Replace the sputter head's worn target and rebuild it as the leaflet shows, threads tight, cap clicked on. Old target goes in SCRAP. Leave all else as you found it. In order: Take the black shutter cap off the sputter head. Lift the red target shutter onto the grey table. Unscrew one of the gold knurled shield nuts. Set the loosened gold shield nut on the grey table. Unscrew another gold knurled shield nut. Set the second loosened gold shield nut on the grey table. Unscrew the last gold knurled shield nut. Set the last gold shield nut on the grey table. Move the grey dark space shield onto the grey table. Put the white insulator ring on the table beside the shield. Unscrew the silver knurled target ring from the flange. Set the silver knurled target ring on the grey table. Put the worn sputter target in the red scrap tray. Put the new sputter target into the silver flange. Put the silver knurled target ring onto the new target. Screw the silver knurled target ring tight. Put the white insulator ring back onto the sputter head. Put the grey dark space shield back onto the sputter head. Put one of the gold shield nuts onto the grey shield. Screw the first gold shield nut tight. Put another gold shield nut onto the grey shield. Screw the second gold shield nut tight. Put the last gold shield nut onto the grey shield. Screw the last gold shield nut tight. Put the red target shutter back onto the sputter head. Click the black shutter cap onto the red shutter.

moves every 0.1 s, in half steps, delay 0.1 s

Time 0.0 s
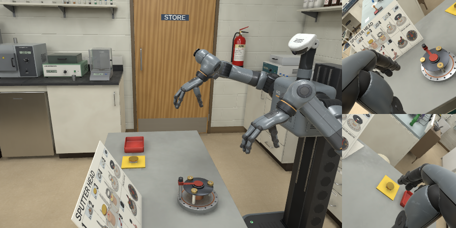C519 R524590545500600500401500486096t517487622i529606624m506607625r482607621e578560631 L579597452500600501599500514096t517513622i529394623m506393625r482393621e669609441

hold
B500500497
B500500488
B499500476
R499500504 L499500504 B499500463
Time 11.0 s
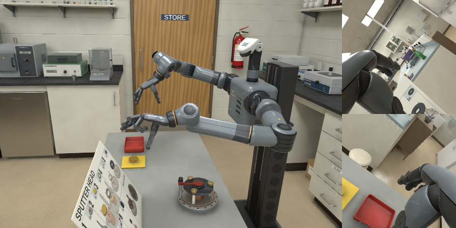C519 R471598583500600500401500489096t517487622i529606623m506607625r482607621e529567668 L468603477436573476577561480096t517513622i529394623m506393625r487460567e605597470

L493542502467540508500e501470498
L505552505468546504500e500466500
L511552513473548499500e494470498
L514540525481550493500e483472502
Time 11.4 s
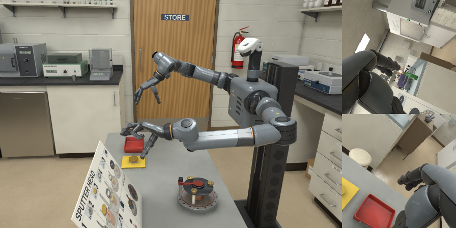C519 R471598583500600500401500489096t517487622i529606623m506607625r482607621e529567668 L466612478426564481562555443096t517513622i529394623m506393625r487460567e605590470

Re501496498 L514528533486550490500e474474503
L515518535489546487500e474476503
L523516531490542483500e472480505
L529516522491540479500e476474506
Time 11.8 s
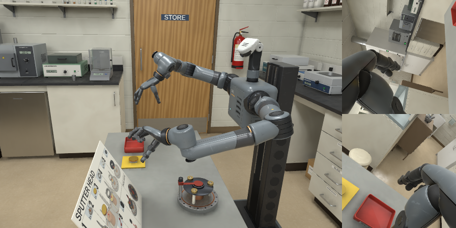C519 R471598583500600500401500489096t517487622i529606623m506607625r482607621e529567668 L470618486428569500541543420096t517513622i529394623m506393625r487460567e601585470

L538520512490538477500e476478506
L545518502489534472500e478476506
L550520493489530470500e480474507
L554514483488526468500e486478507
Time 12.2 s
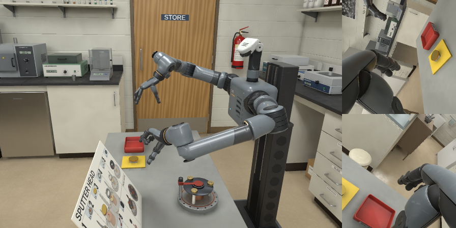C519 R471598583500600500401500489096t517487622i529606623m506607625r482607621e529567668 L479623488443582512524530408096t517513622i529394623m506393625r487460567e596580471

L558510476488522466500e486478507
L559508472488518466500e488476507
L556502469488514468500e490480506
L556498467490510468500e490478506
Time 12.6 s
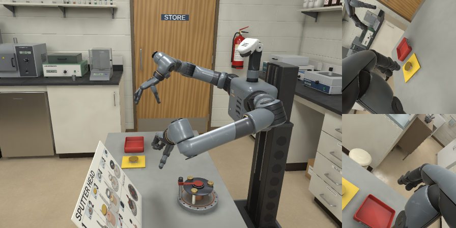C519 R471598583500600500401500489096t517487622i529606623m506607625r482607621e529567668 L494626481469595509514514402096t517513622i529394623m506393625r487460567e593573473

L554496469490508468500e492480506
L549492472491506473500e493484504
L543492472492504475500e495486505
L538490475493502480500e495488503
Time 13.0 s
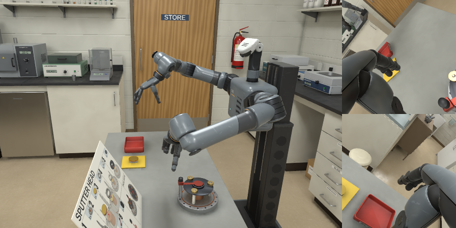C519 R471598583500600500401500489096t517487622i529606623m506607625r482607621e529567668 L504625475487599504512506401096t517513622i529394623m506393625r487460567e592570474

L530492481494502482500e497492503
L525492486495502486500e498494501
L517494490498500491500e496494501
L508496494499500496500
